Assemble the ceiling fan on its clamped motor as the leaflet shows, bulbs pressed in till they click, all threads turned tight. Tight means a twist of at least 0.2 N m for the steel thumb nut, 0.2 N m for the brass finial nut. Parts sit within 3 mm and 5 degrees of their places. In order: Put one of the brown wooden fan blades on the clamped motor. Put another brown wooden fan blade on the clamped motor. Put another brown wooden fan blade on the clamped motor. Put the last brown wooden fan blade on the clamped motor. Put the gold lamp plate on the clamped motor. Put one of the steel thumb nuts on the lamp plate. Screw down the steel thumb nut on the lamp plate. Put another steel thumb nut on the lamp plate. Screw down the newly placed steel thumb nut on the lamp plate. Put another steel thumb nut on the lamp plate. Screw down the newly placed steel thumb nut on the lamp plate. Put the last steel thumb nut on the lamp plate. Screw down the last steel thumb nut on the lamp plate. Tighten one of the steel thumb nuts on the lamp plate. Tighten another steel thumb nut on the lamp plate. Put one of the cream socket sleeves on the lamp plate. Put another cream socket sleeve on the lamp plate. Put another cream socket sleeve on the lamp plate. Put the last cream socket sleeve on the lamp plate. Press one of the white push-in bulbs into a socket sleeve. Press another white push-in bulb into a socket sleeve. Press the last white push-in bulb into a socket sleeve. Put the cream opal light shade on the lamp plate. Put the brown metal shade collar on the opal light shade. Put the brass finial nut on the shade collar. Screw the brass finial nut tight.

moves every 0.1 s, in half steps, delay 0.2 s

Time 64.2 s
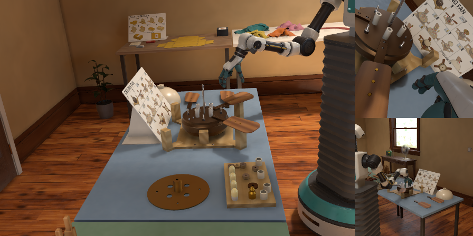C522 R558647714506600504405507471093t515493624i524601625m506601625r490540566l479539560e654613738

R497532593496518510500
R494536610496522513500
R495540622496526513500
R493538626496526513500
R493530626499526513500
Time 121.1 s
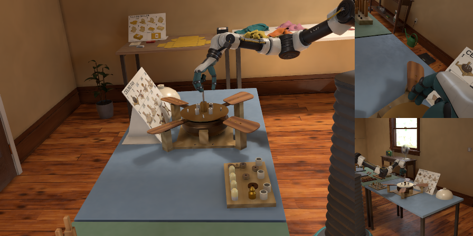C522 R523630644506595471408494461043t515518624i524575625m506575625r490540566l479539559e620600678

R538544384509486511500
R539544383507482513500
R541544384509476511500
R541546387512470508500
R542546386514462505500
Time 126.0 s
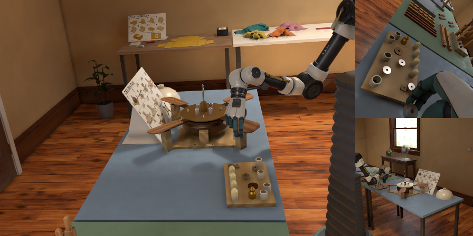C522 R550660594500600501469501405017t515531624i524564626m506563624r490541558l479540552e629632633

R510460606
R508466588499496499500
R506476561t501511497i498492498m500496499r500502499
R502486527t501510497m500497499
R502496504t501509498i499493498
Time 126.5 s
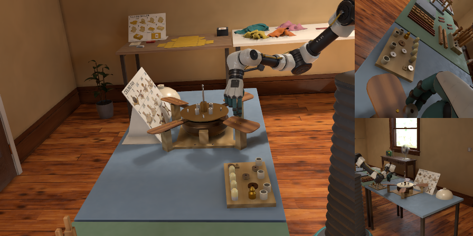C522 R552649621500600500473500404017t514531624i524564626m506563624r490542556l478541551e630615671

Rm500497499
hold
hold
hold
B499497502
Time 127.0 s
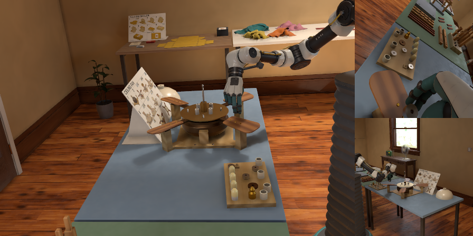C522 R552649623500600500473500404018t514531624i524564625m506563625r490543556l478542551e630611675

B497492506
B494486510
B491480514
B489474517
B488469521
B486466524
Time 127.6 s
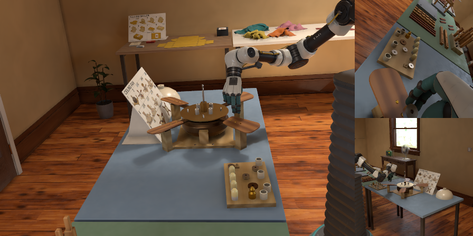C522 R551649625500600500475500403018t514531624i524564625m506563625r490543556l478542551e627610680

B485463526
B484460528
B484458529
B483458529
Rt503510497i498493498 B483459528
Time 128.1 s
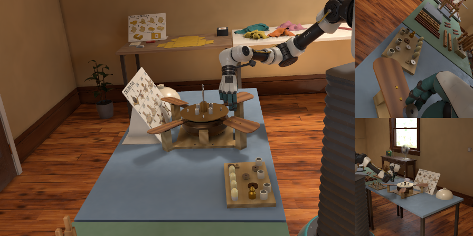C522 R548649633500600500484500401018t514531624i524564625m506563625r490543556l478542551e618611693

B484460527
B485463526
B486466524
B488469522
B490474518
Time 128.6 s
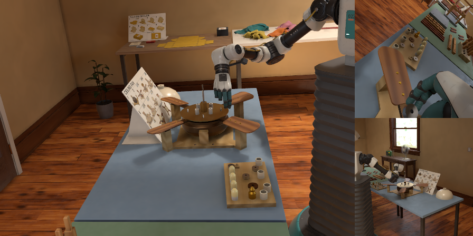C522 R542649641500600500494500400018t515531624i524564626m506563625r490543556l478542551e607611709

B491479515
B493485510
B496491506
Rt501510498
hold
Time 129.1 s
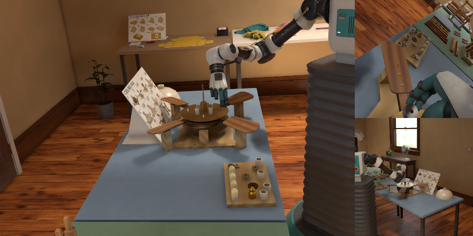C522 R539649646500600500500500400018t515531624i524564626m506563625r490543556l478542551e599611717

hold
hold
hold
hold
hold
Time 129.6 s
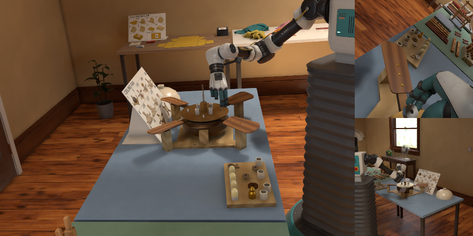C522 R539649646500600500501500400018t515531625i524564626m506563625r490543556l478542551e598611718

hold
R499494524500498500500
R494492550
R492494564501496501500
R494502558
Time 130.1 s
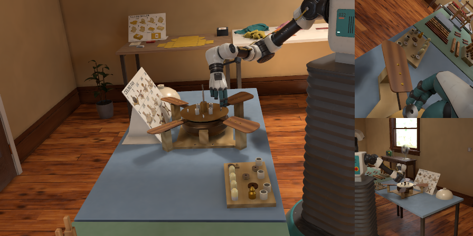C522 R538649647500600500501500400018t515531625i524564626m506563625r490543556l478542551e598609720

R497520535500498500500
R500534511
R503526497
R503508497
hold
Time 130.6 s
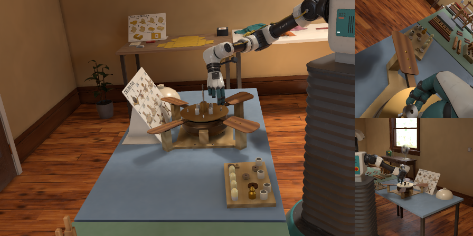C522 R537653659500600500503500400018t515531625i524564626m506563625r490543556l478542551e598599729

Rt500510497m500498499
hold
hold
R500498497
R500502497
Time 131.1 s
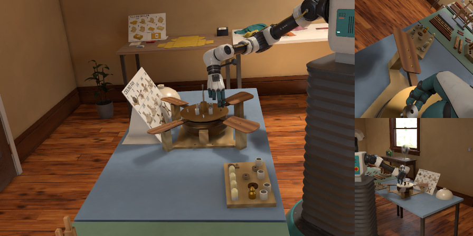C522 R537654659500600500503500400018t514531624i524564626m506563625r490543556l478542551e598600728

R501506499
R501506499
R501506499
R501496499t503511497i499492498m500497499
Rt503512497
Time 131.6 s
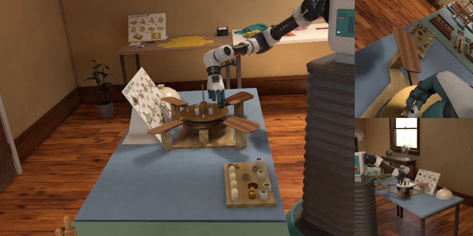C522 R536655659500600500503500400018t513531624i524564625m506563625r490543556l478542551e599602727

hold
hold
Rm500496499
hold
Rt502509498i499493498m500497500
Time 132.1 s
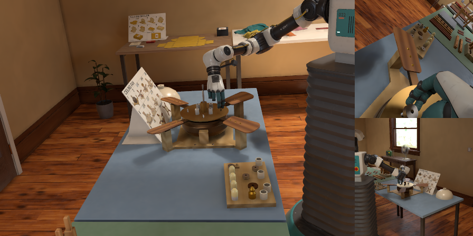C522 R536655659500600500503500400018t514531624i524564626m506563625r490543556l478542551e599602727

R503492500
R503488500m500498499
hold
R501494499
hold
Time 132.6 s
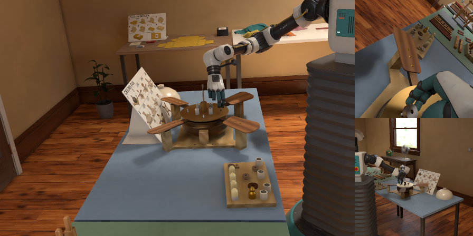C522 R537654659500600500503500400018t514531624i524564626m506563625r490543556l478542551e598600728

hold
hold
R503498497499500501500
R503500497
R503504497
R501506499
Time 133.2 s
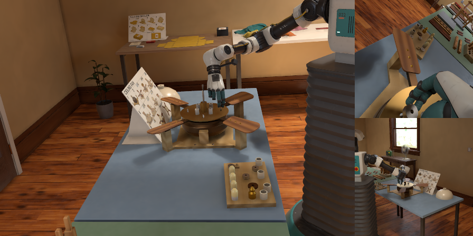C522 R537654659499600500503500400018t514531624i524564626m506563625r490543556l478542551e598600729

R501506499
R501506499
R501508499
R501508499t503510497
R501508499
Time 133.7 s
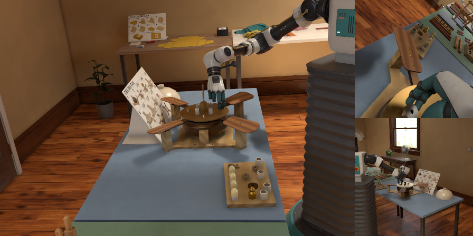C522 R537656659499600500503500400018t514531624i524564626m506563625r490543556l478542551e599602728

R501504499
R501500499
R501498499500500503500
hold
hold
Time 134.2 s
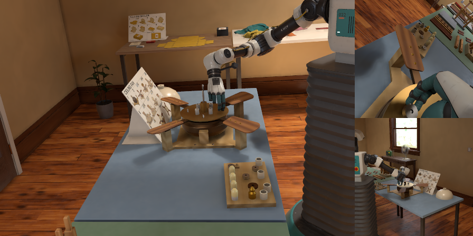C522 R537658659499600500503500400018t515531624i524564626m506563625r490543556l478542551e600604727

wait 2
Rt501507498i499494498
Rt500502500i500498500m500499500
Rt500499500i500501500m500501500
Rt500497500i500503500m500504500
Rt500495500i500505500m500506500
Rt500494500i499507500m500506501r500498504l500499501
Rt500496500i499504500l500498505
Rm500502500r500498507l500499504
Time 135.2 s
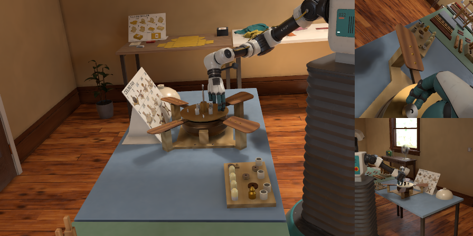C522 R536658659498600500503500400026t515526624i524568626m506568625r490543556l478541551e600603727

Rr500500504l500499503
R506498500499500507500i500499500r500500504l501500502
R508500497498500514500
R510498487497500511500r500500502l500500502
R506496476r500500502l500500502
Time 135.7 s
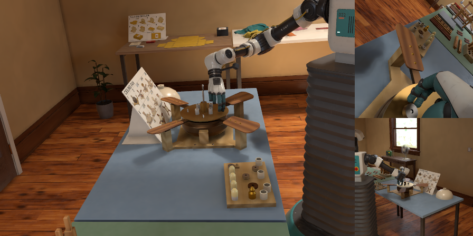C522 R537658659495600499503499400032t515524624i523571626m506570625r490541563l478540556e600603728

R513498474
R523498478r500499501l500500502
R523498475t502506499
R515498470t502509499
R501498465t502511499l501500500
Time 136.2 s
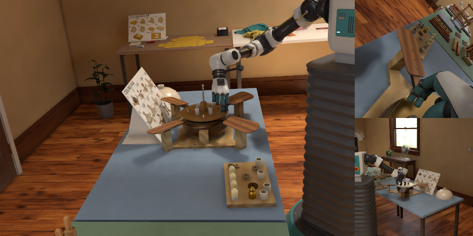C522 R540658655491600498503499400039t514516625i523570626m506570625r490541566l478540559e603604729

R486496468t499511499
R474498478t497509499
R469498492t495505499
R470500508
R478500520t496498500
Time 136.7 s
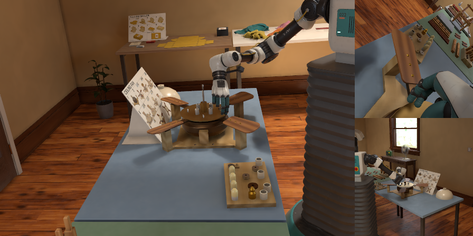C522 R538658648492600498503498400026t519529624i523570626m506570625r490540566l479540559e603612721

R489498529t497495501
R502498532t497491502
R518498528t500489502
R529500519t503488502
R536498506t507490502
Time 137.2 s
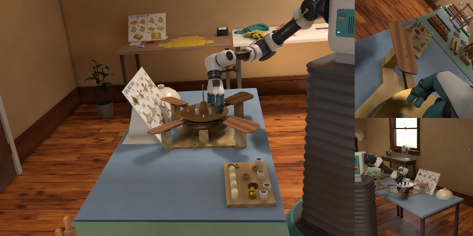C522 R534658653491600498503498400024t510531623i523570626m506570625r490540566l479540559e601609722

R538498492t510494501
R529496478t511500501
R516496468t508505500
R502498466t505508500
R487498471t501508499
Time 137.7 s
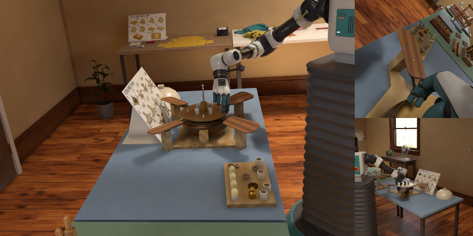C522 R541659653491600498503498400040t517515625i523570626m506570625r490540566l479540559e603605728

R475500482t498506499
R470498494t496505499
R472498509t493502500
R475500520t491498500
R485500530t491494501
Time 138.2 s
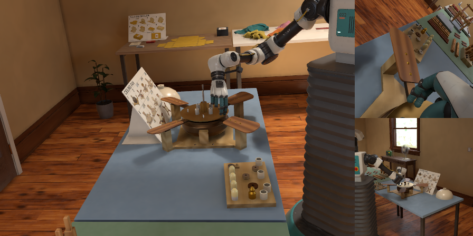C522 R537658648492600498503498400027t523529623i523570626m506570625r490540566l479540559e602613719

R499500535t492489501
R516500532t496487502
R529500522t500486502
R536498506t504489502
R537498491t507494501
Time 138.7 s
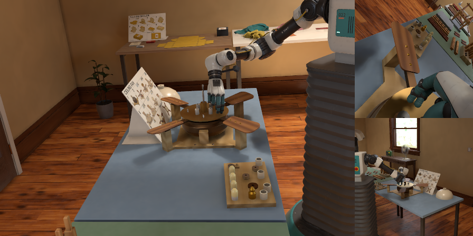C522 R535659655491600498503498400030t508525623i523570626m506570625r490540566l479540559e601608724

R529496478t508499501
R518496470t508504501
R502496466t506508500
R488498469t503512500
R475498479t499514499
